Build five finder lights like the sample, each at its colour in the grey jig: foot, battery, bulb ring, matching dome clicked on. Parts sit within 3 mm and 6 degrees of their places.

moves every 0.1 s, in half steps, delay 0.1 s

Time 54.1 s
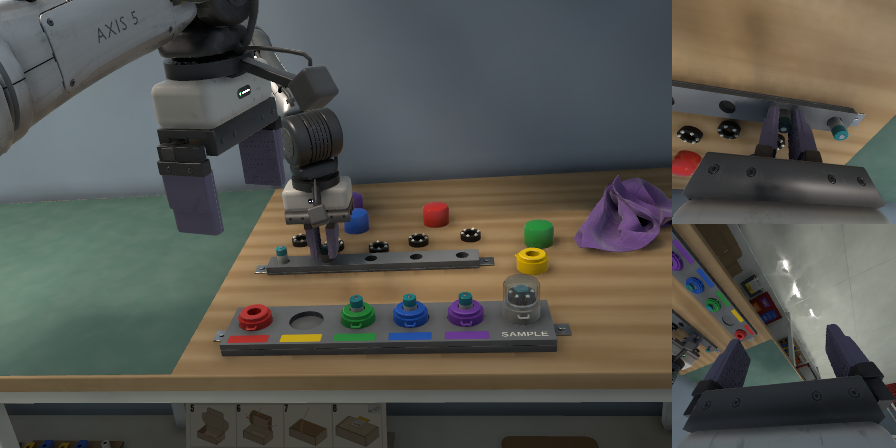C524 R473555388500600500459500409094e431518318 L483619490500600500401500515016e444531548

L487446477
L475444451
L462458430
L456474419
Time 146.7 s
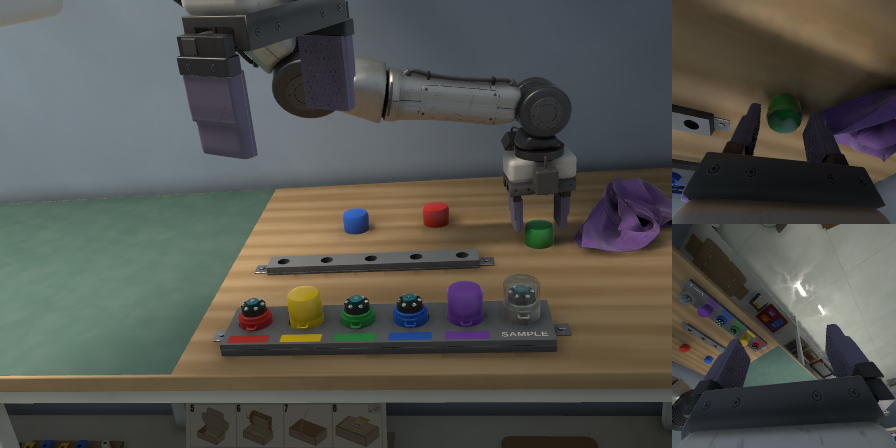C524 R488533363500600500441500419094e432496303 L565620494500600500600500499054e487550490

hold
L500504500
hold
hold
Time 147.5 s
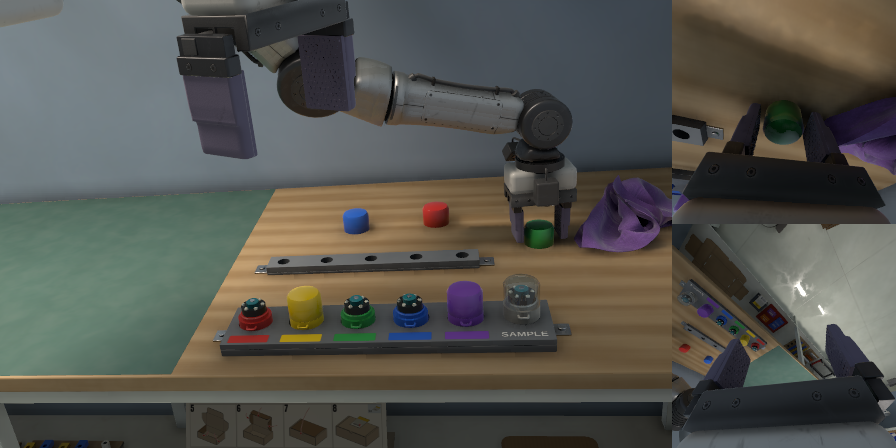C524 R488533363500600500441500419094e432496303 L565623494500600500600500499054e488549488

hold
hold
L500498500
L496482498
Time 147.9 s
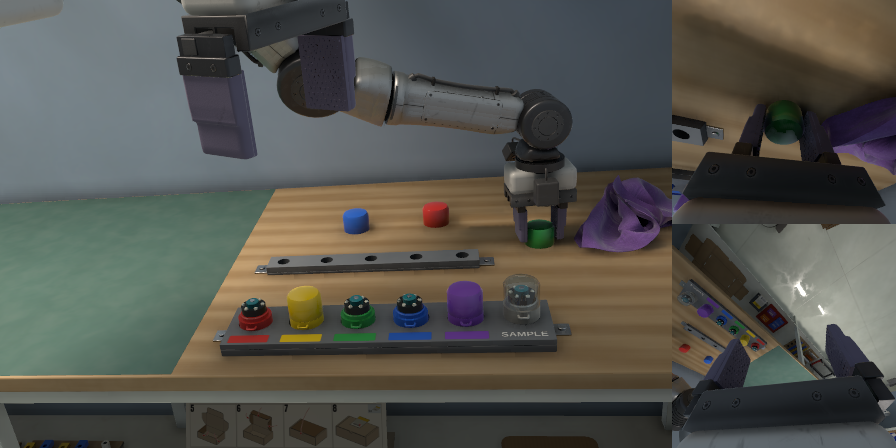C524 R488533363500600500441500419094e432496303 L565623494500600500600500499043e488549488

L486464491500502500500
L465450476500506500500e444524535
L442444459498508500500
L423450446498508502500
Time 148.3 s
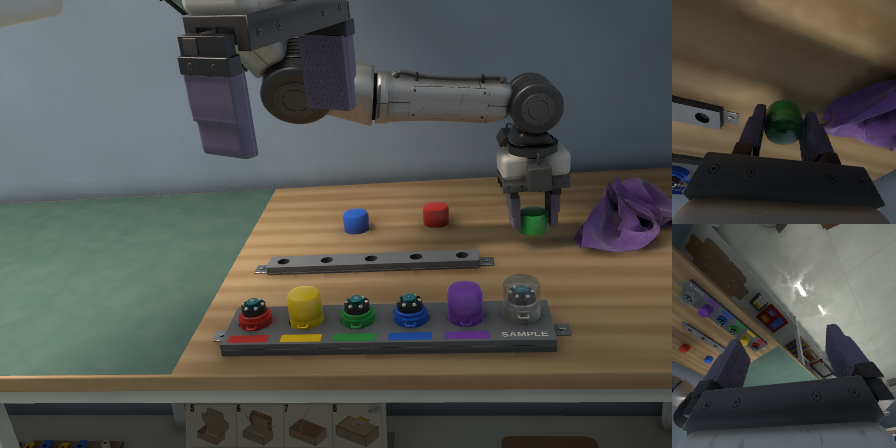C524 R488533363500600500441500419094e432496303 L559613489501600500600499495043e478554494

L413460439500506502500
L409472435500506502500
L405480435500508500500
L405490435500508500500
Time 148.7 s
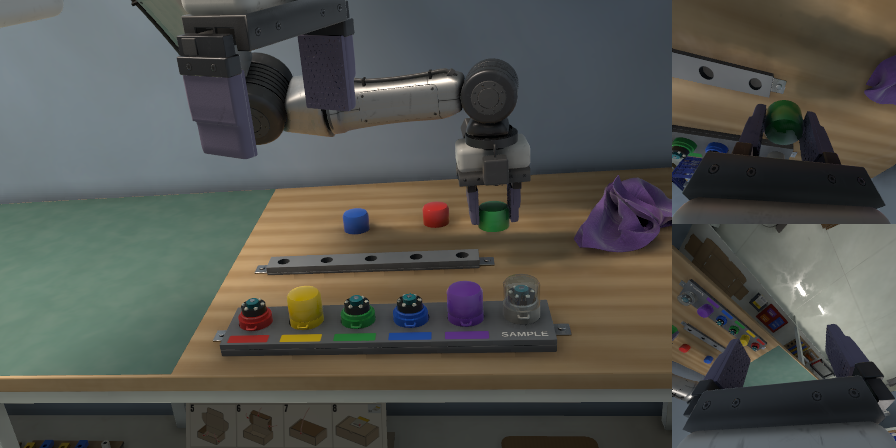C524 R488533363500600500441500419094e432496303 L540606476501600500600499490043e461560497

L406496433498508502500e428520498
L406500433498508502500e432518496
L407500435500506502500e432516492
L406502433500506502500e433514486
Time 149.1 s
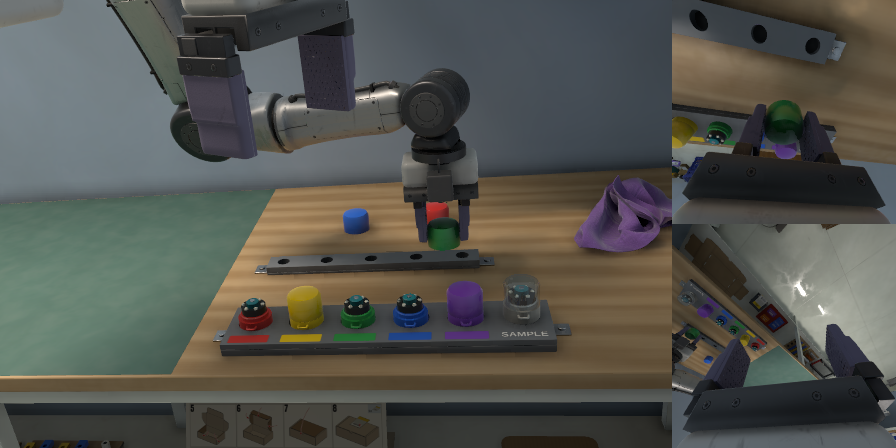C524 R488533363500600500441500419094e432496303 L523605464500600500599500486043e450564496

L406500433500508500500e435512484
L408500433500508500500e435510484
L409502437500506500500e439508483
L427506448500506502500
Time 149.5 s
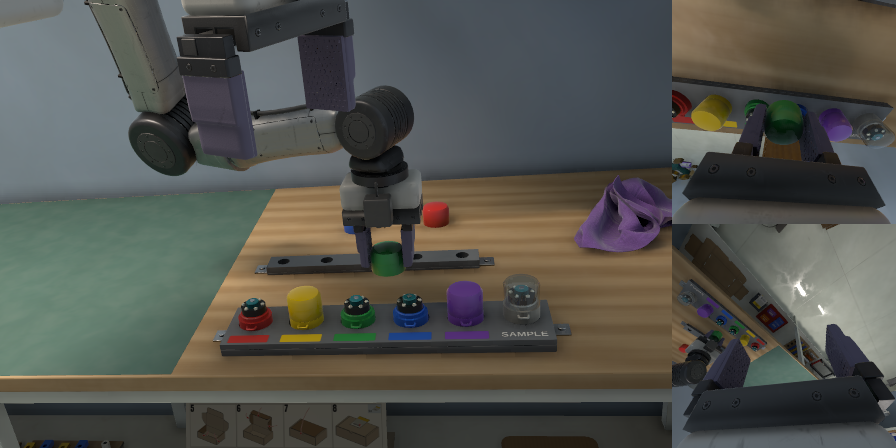C524 R488533363500600500441500419094e432496303 L503605450500600500598500481043e436566493

L446512463
L473516480498502500500
L490518493
L500512500
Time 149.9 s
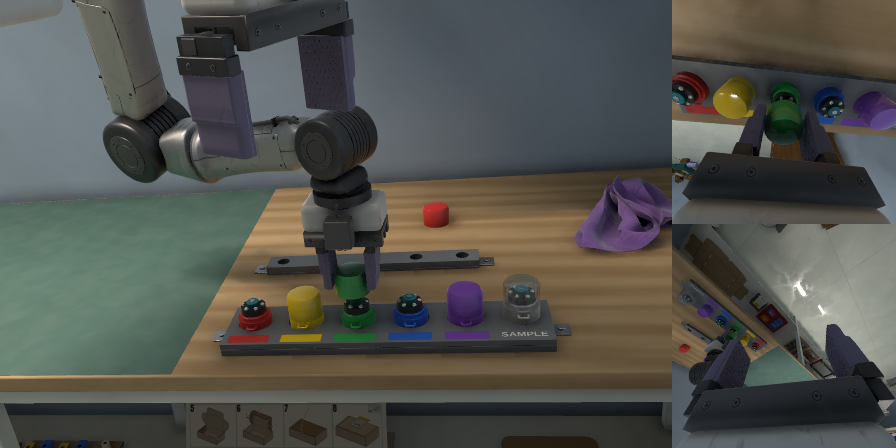C524 R488533363500600500441500419094e432496303 L494608444500600500598500478043e427567491

hold
hold
hold
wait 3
L502514502
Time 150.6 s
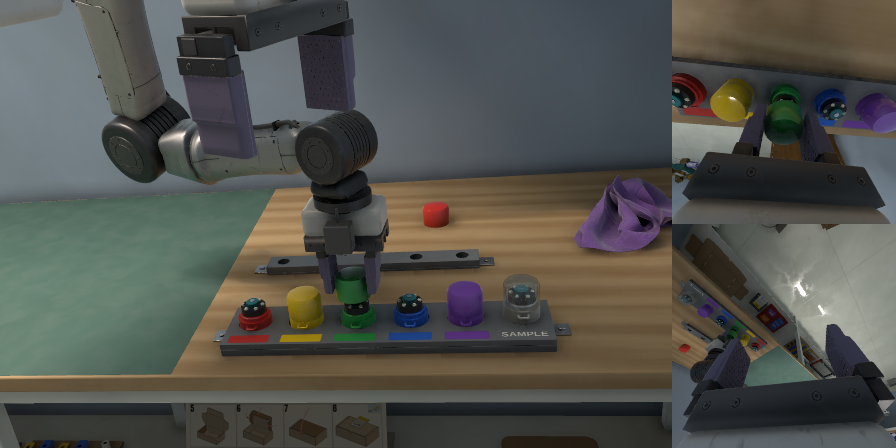C524 R488533363500600500441500419094e432496303 L494609444500600499598500478043e427567491

L504528504
L504530504
L502524502
L500522500
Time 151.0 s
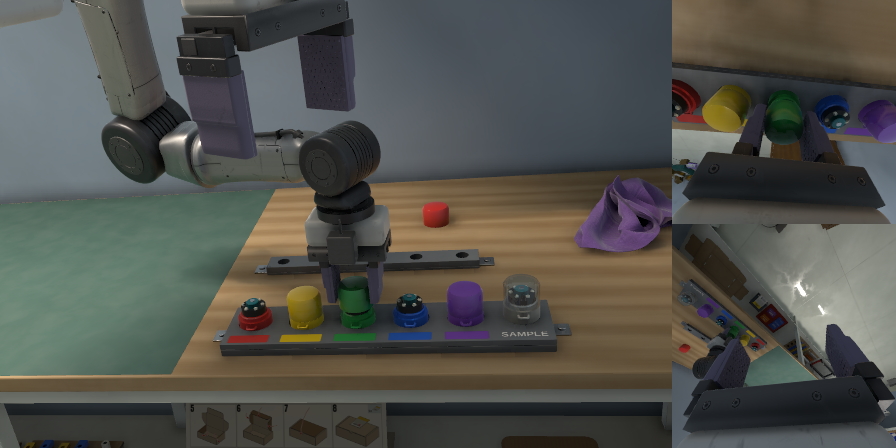C524 R488533363500600500441500419094e432496303 L494613444500600499598500478043e427567490

L498520500
L500518500
L500520500
hold
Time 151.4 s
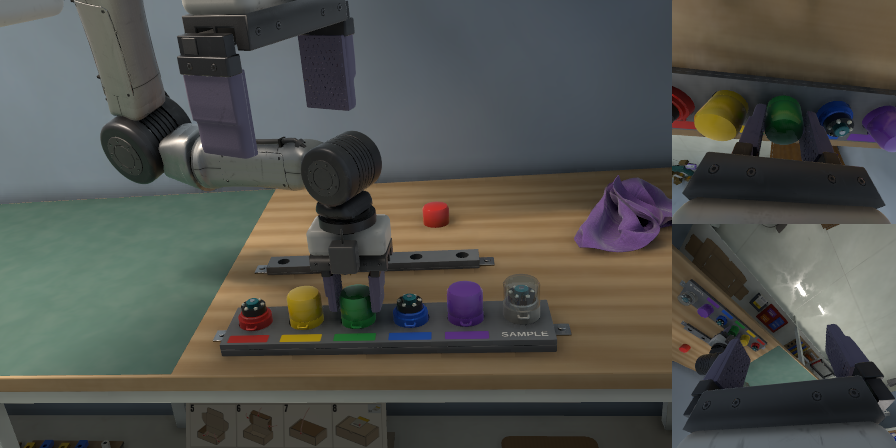C524 R488533363500600500441500419094e432496303 L494616444500600500598500478043e427567490

hold
L498508500
L498494500
L498492500500500500500e504498508
L500492500
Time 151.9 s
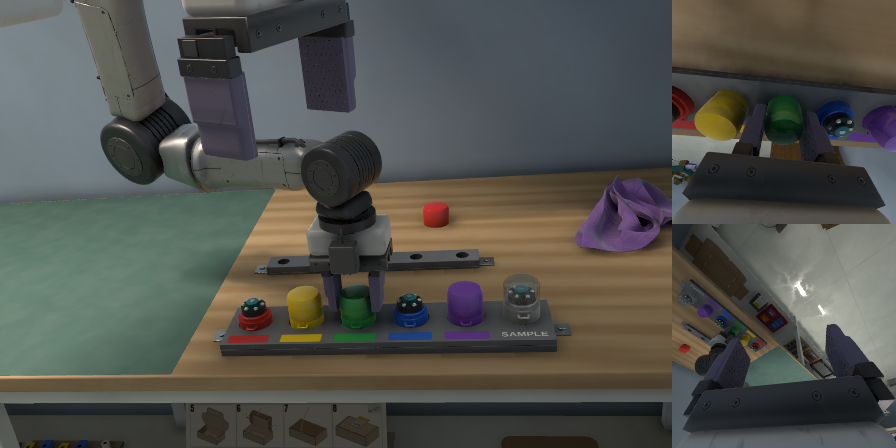C524 R488533363500600500441500419094e432496303 L494615444500600499598500478043e427567490

hold
hold
L500498500
hold
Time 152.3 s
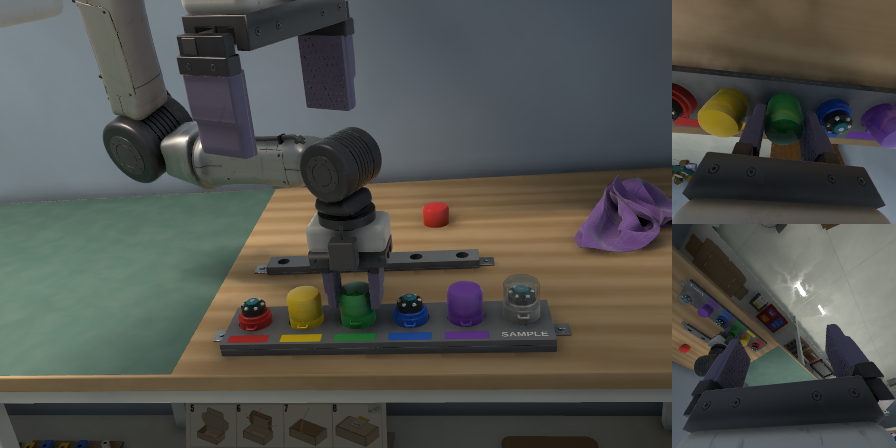C524 R488533363500600500441500419094e432496303 L494615444500600500598500478043e427567491

hold
hold
L500506500
L500510500
hold
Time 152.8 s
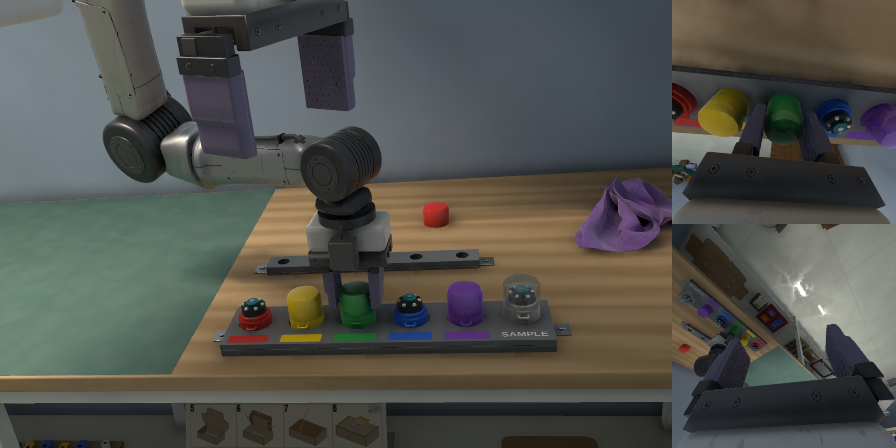C524 R488533363500600500441500419094e432496303 L494615444500600500598500478043e427567491

hold
L500500500
hold
L500500500500500500511
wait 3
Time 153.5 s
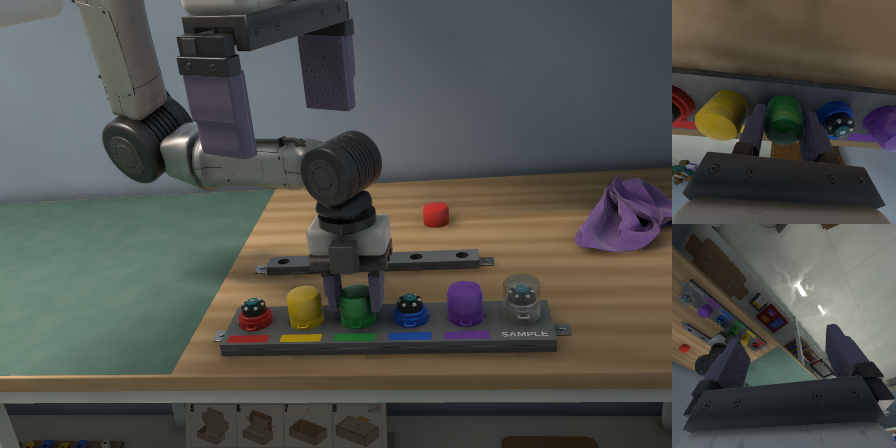C524 R488533363500600500441500419094e432496303 L494616444500600500598500478043e427567491

hold
hold
L500498500
L500482500
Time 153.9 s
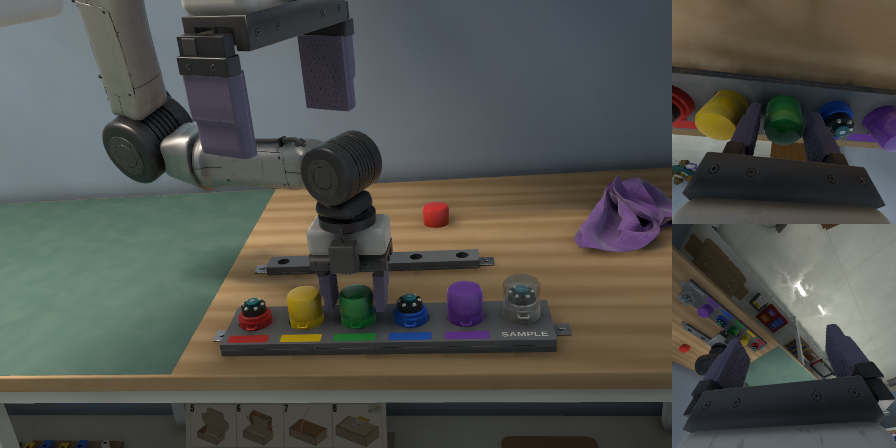C524 R488533363500600500441500419094e432496303 L494616444500600500598500478054e427567491

L500464506
L500458538500502500500
L500462572500504500500
L501476596
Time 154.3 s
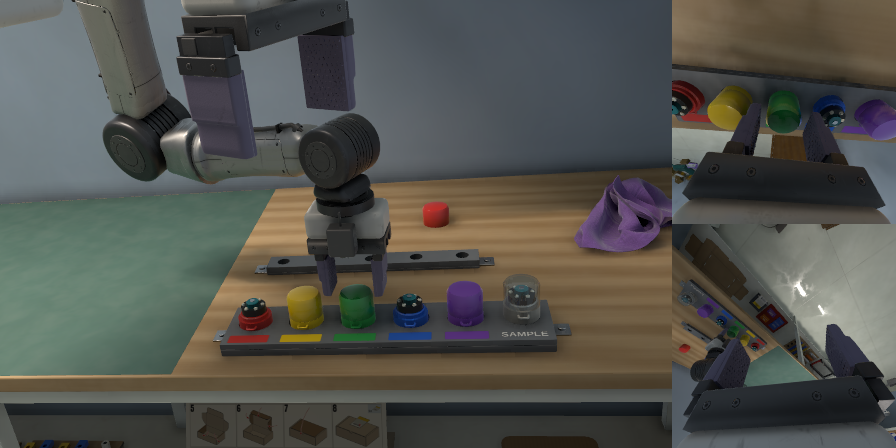C524 R488533362500600500441500419094e432496303 L494610447500600499597500478054e427566493

L502490602500504500500
L502500602500504500500e482462569
L502500604500504500500
L502500606
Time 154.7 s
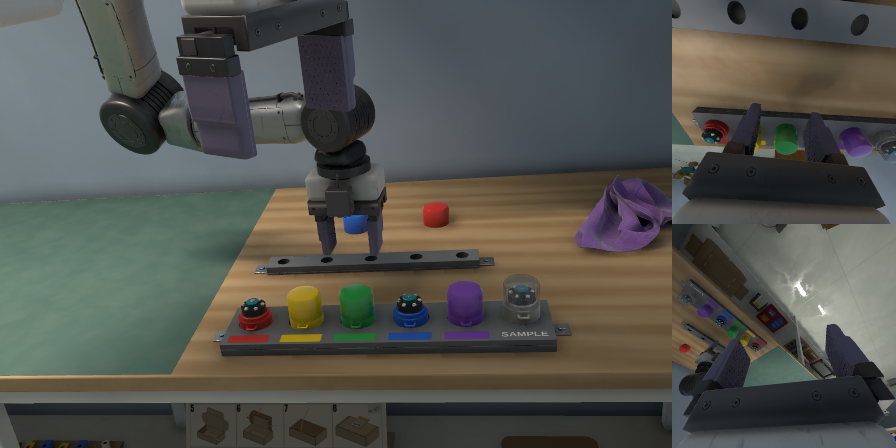C524 R488533363500600500441500419094e432496303 L495607468500600499597500475054e423559507

L500500604502504500500
L500502602502504500500
L502500602500504500500
L502500602500504500500
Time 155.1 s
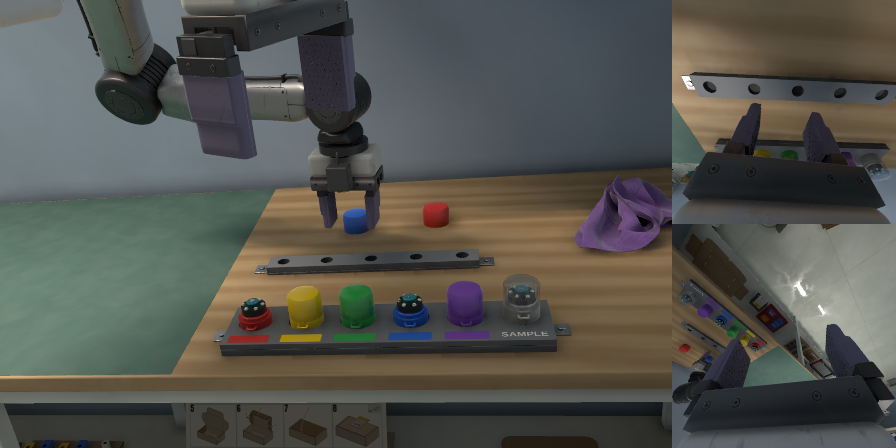C524 R488533363500600500441500419094e432496303 L495607490500600500596500472054e419551518

L500502602500504500500
L500512602e496464536
L501520598500502500500
L502530576502504500500
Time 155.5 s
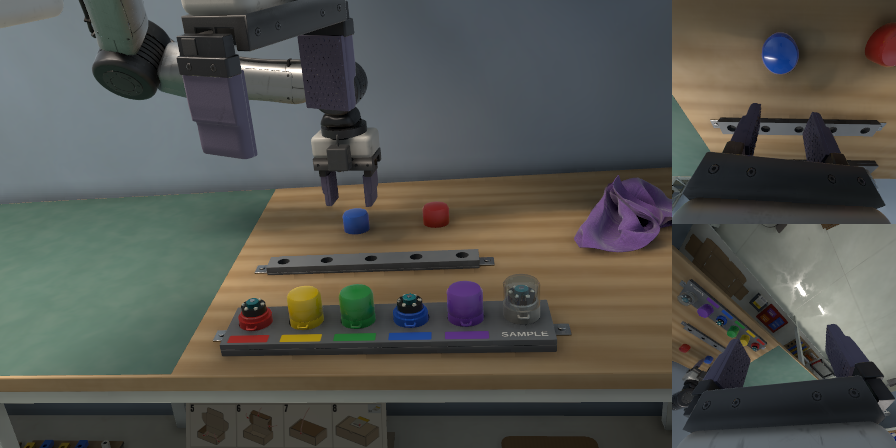C524 R488533363500600500441500419094e432496303 L495608514500600499595500470054e417542527

L501538548
L499536520
L500524506
L500512500
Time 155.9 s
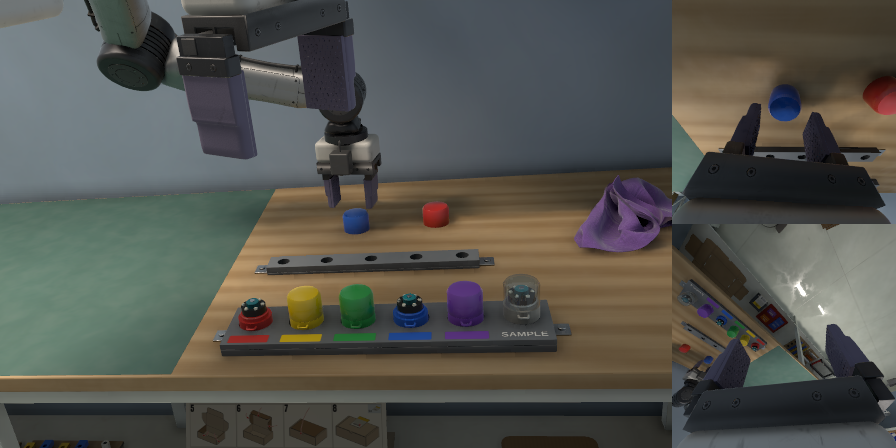C524 R488533363500600500441500419094e432496303 L495614523499600500595500468054e418542528

hold
hold
hold
L502518502
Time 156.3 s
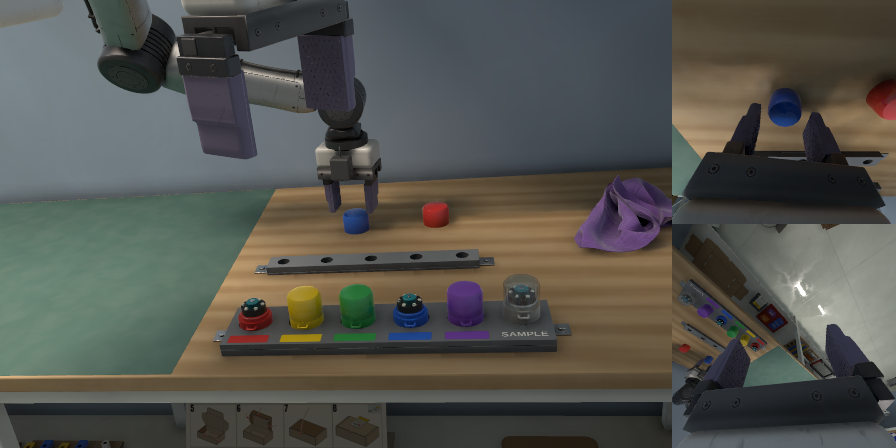C524 R488533363500600500441500419094e432496303 L495616523500600500595500468054e419543527

L504536504
L502536502
L502524500
L500512500
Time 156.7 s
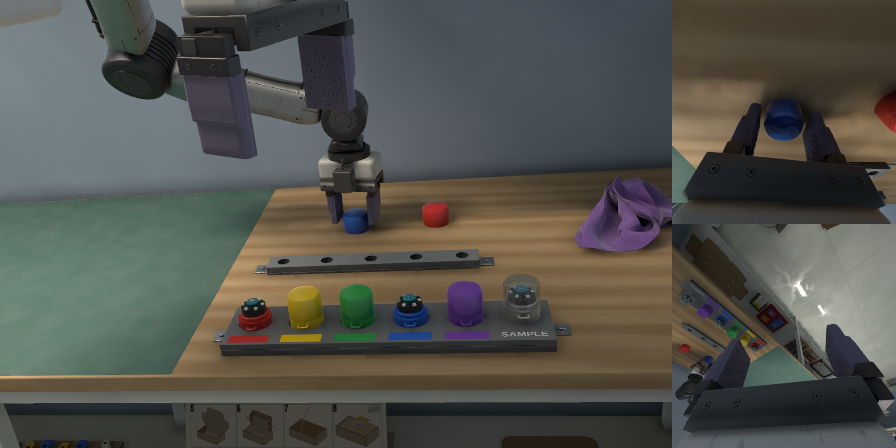C524 R488533363500600500441500419094e432496303 L496622524500600500595500468054e421545525

hold
L500500500
hold
L500500500500500500481
L500500500
hold
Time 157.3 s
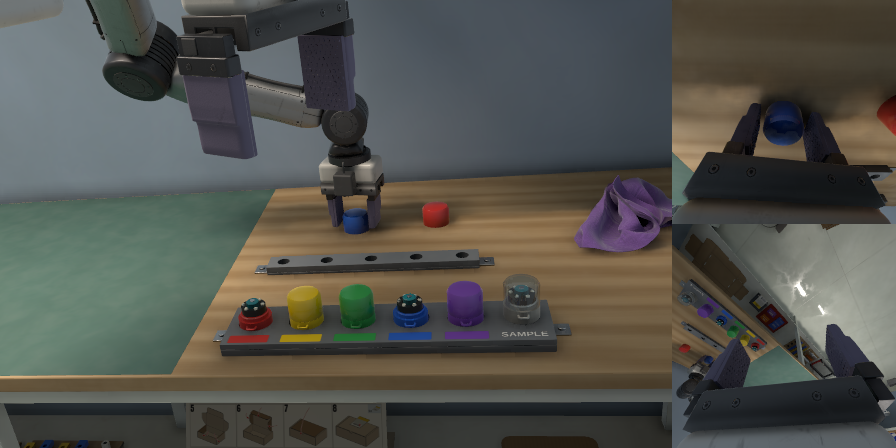C524 R488533363500600500441500419094e432496303 L496623524500600500595500468054e421545525

hold
hold
hold
L500496500
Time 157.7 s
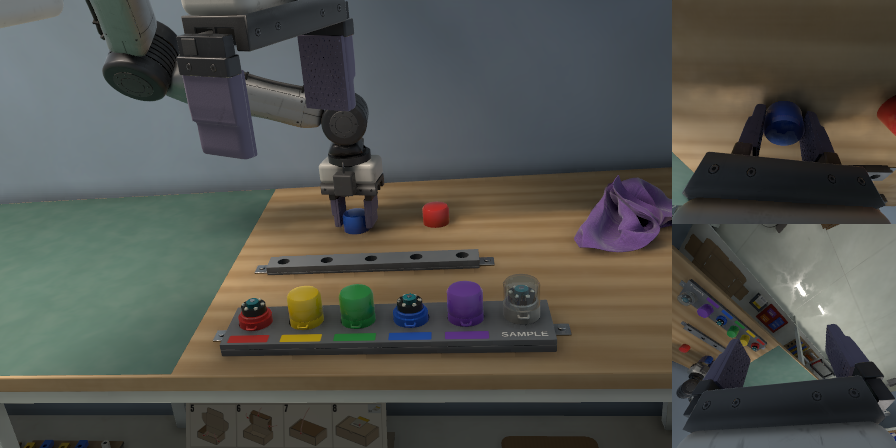C524 R488533363500600500441500419094e432496303 L496623524500600500595500468043e421545525

L500482494
L503464484
L508448460
L514442433
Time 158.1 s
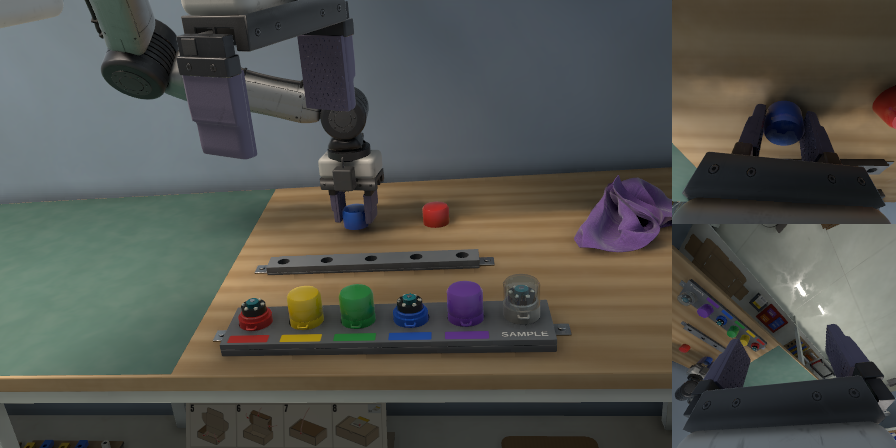C524 R488533363500600500441500419094e432496303 L496619522500600500595500468043e420545526

L517448411
L518460401
L518472399
L518480397
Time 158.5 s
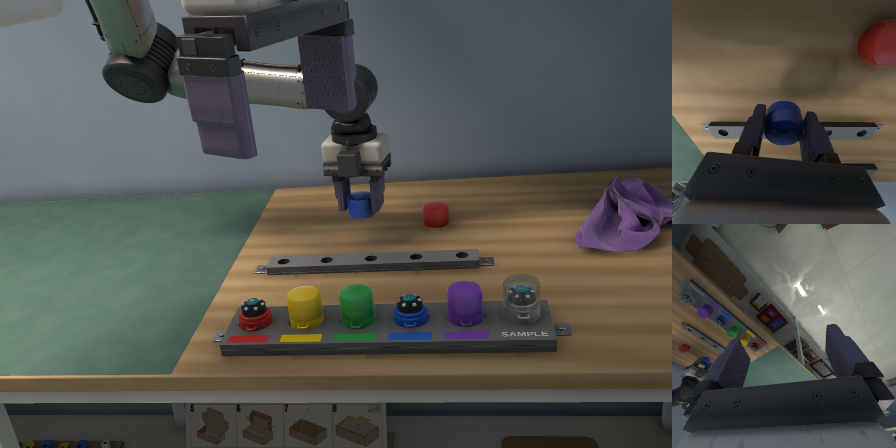C524 R488533363500600500441500419094e432496303 L499608505500600500595500468043e421547524

L520488395e538532466
L520494393
L520496395
L518498393
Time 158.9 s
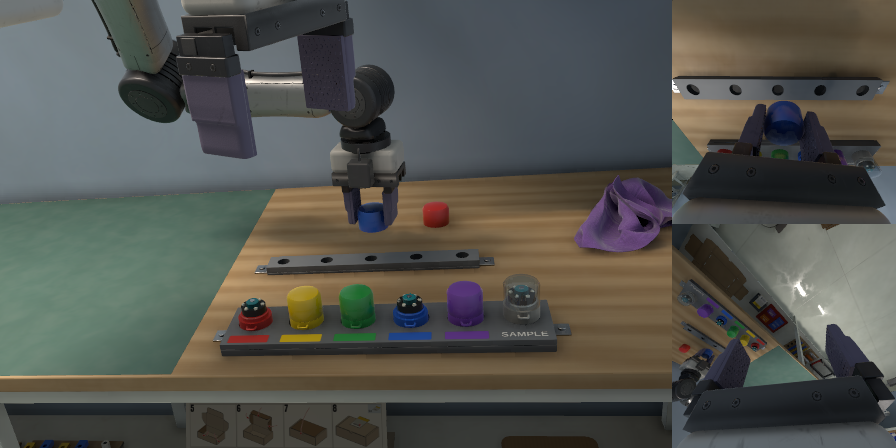C524 R488533363500600500441500419094e432496303 L504605481500600500595500468043e431556513

L518500393
L520500395
L520500395
L518500397
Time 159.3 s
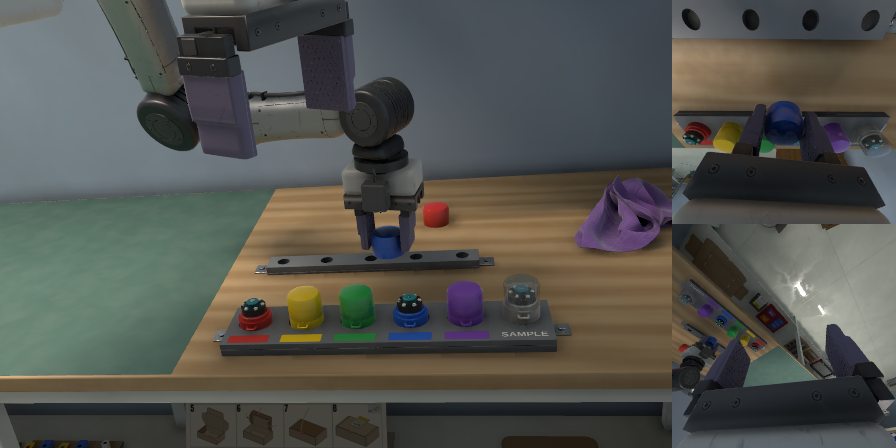C524 R488533363500600500441500419094e432496303 L508605458500600500595500468043e440563500

L515506415
L512512437
L506516468
L503516490e504500498
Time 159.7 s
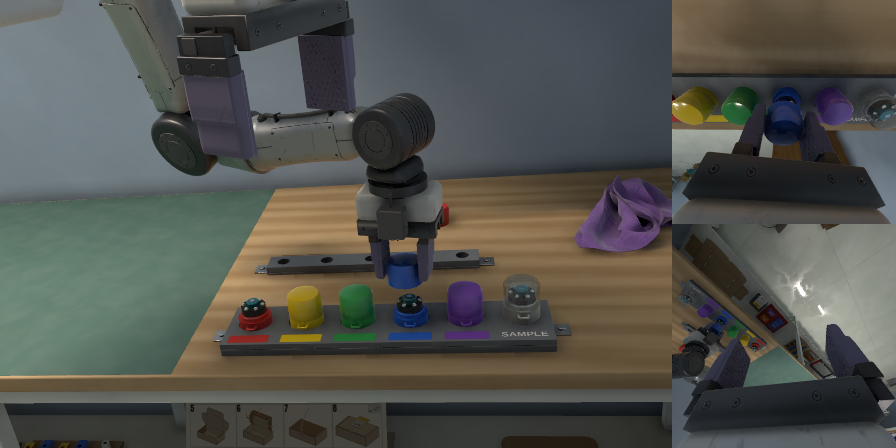C524 R488533363500600500441500419094e432496303 L510607443500600500595500468043e445567490

L500512502
L500504502
hold
hold
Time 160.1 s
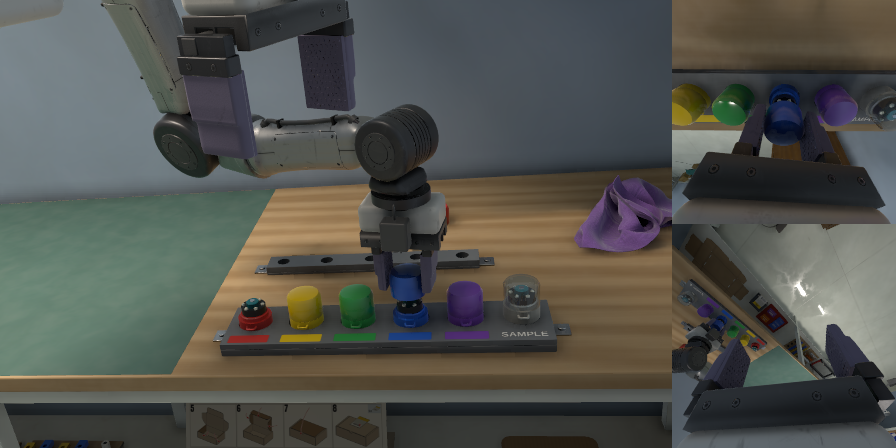C524 R488533363500600500441500419094e432496303 L511609441500600500595500468043e445567490

hold
hold
hold
L502516502
L502530504
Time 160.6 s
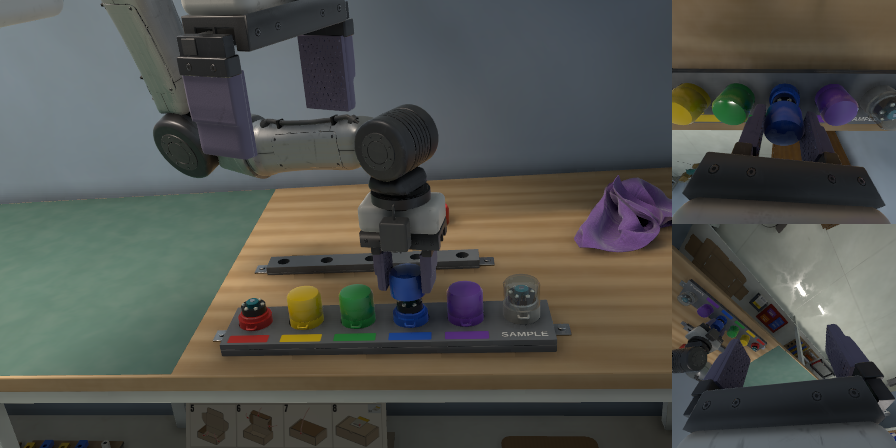C524 R488533363500600500441500419094e432496303 L511610441500600500595500468043e445567490

L500532504
L500526502
L500522500
L500520500
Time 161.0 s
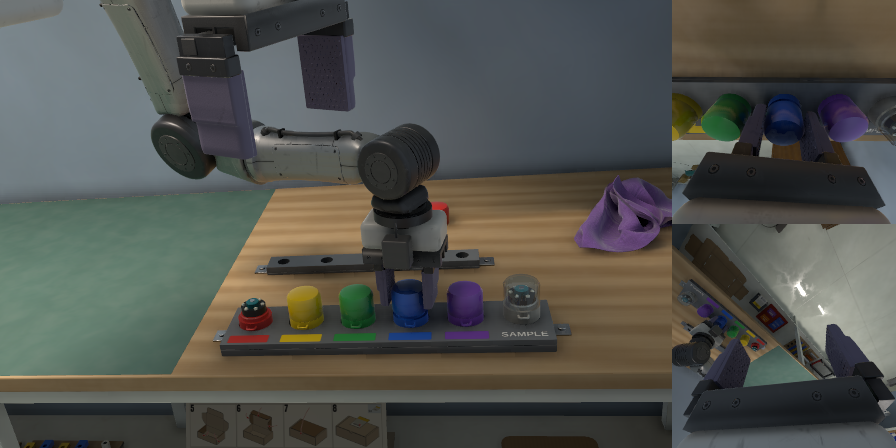C524 R488533363500600500441500419094e432496303 L511615442500600500595500468043e444567489

L500518500
L500522500
L498524500
L498520500
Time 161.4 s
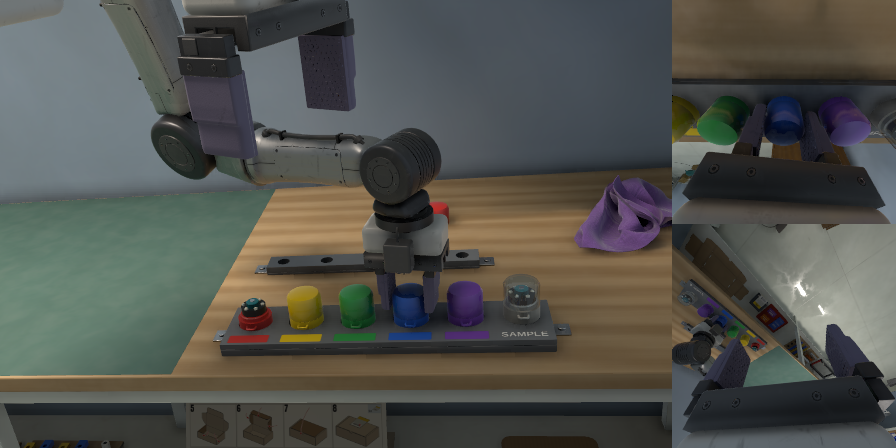C524 R488533363500600500441500419094e432496303 L511616442499600500595501468043e444567489

L498508500
L498494500
L498492500
L500492500
hold
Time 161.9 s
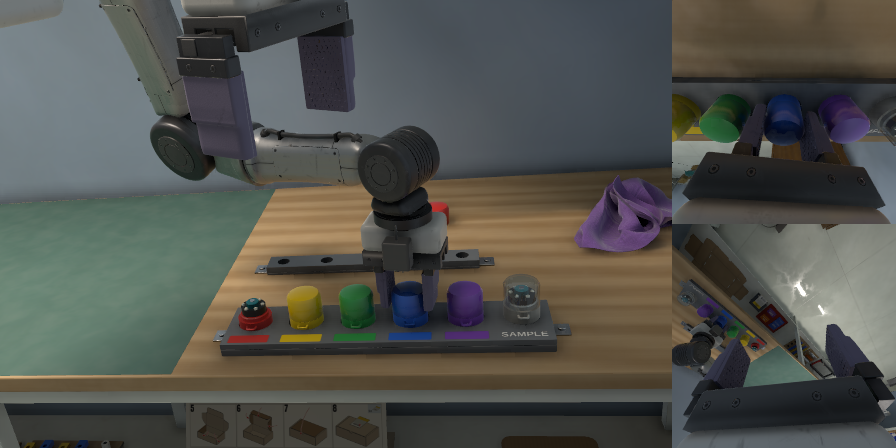C524 R488533363500600500441500419094e432496303 L511615442500600500595500468043e444567489

hold
L500498500
hold
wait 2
L500506500
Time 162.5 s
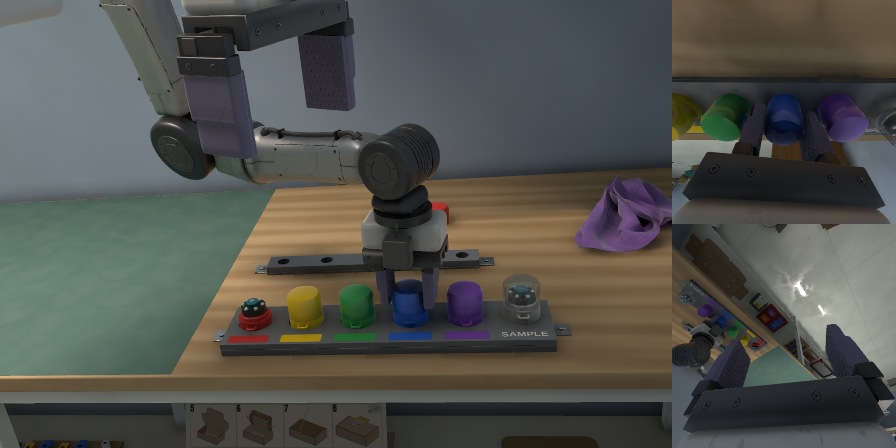C524 R488533363500600500441500419094e432496303 L511615442500600500595500468043e444567489

L500510500
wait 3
L500500500500500500511
hold
hold
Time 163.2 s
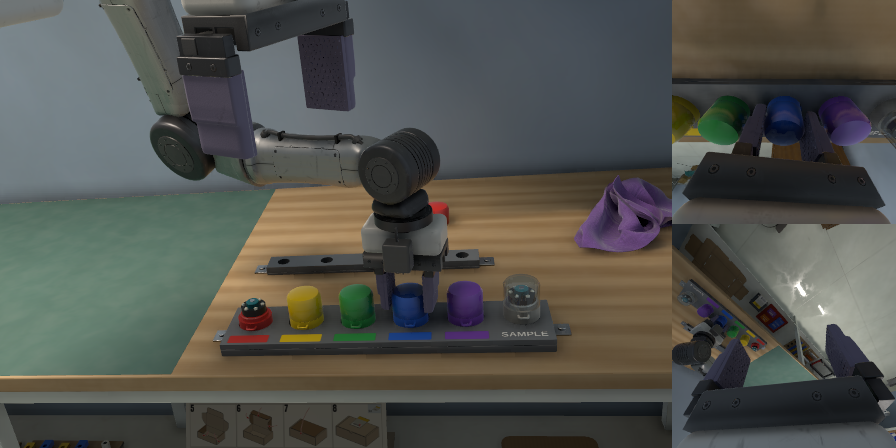C524 R488533363500600500441500419094e432496303 L511616442500600500595500468043e444567489

hold
hold
hold
L502494508
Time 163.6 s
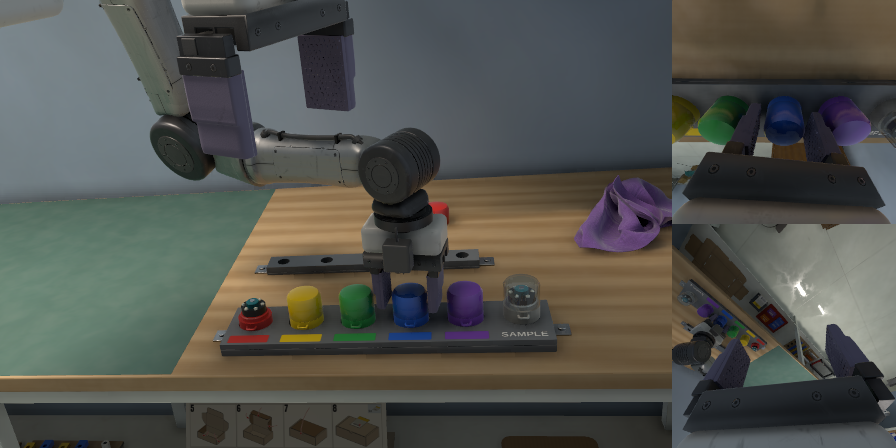C524 R488533363500600500441500419094e432496303 L511616442500600500595500468054e444567489

L505484520
L511480547
L518484579e501480554
L522492601e500472566
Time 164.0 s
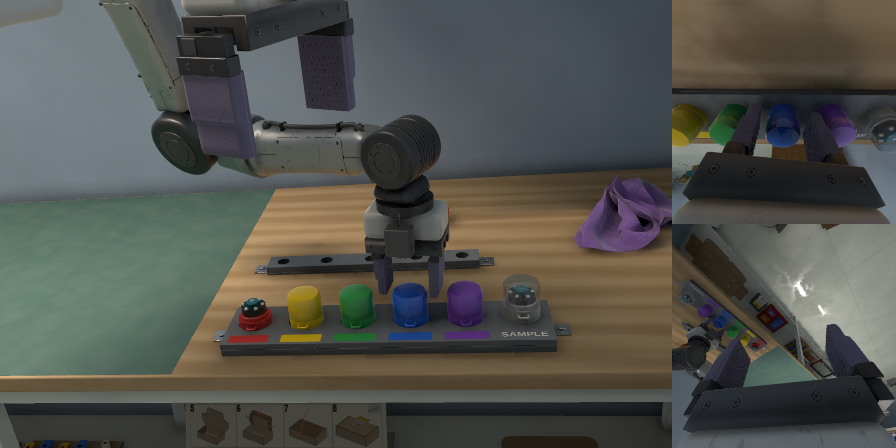C524 R488533362500600500441500419094e432496303 L513613451500600500595500468054e444565495

L526496612
L526500610
L526500610
L524500611
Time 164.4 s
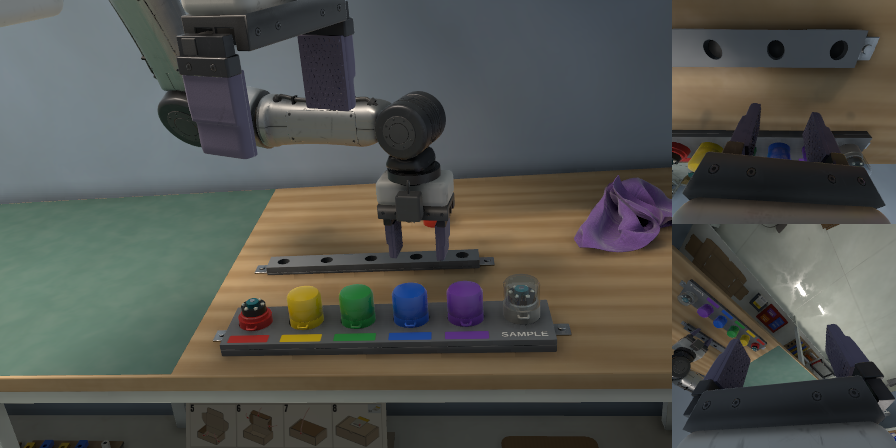C524 R488533363500600500441500419094e432496303 L518612471500600500595500468054e444560505

L526500614
L526500614
L526500612
L524500609
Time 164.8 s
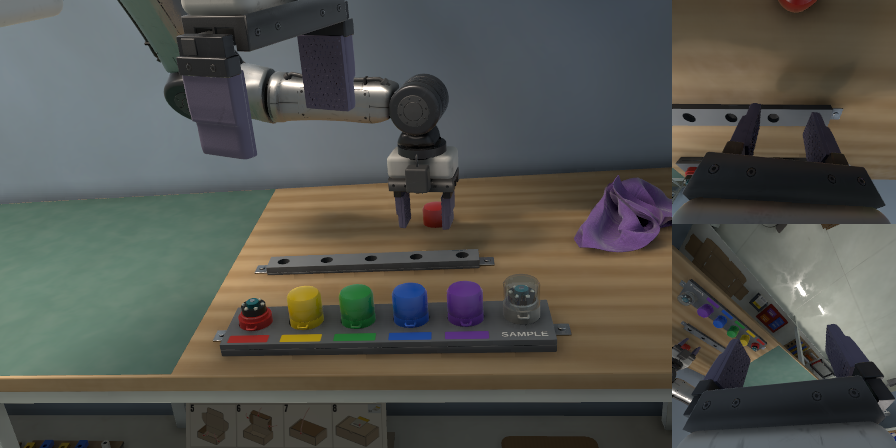C524 R488533363500600500441500419094e432496303 L523612495500600500595500468054e445554515

L524500611e518466537
L523504599
L520508577
L511514547
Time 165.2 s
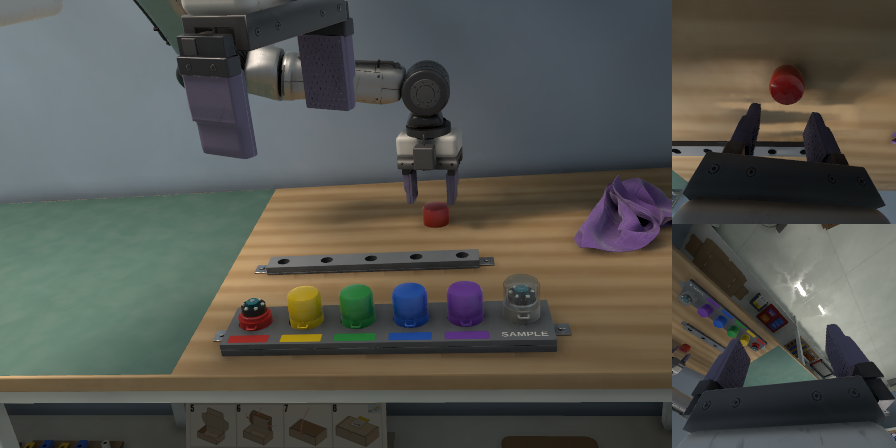C524 R488533363500600500441500419094e432496303 L528613517500600500595500468054e449548522

L503518520
L500514504
L500508498
hold
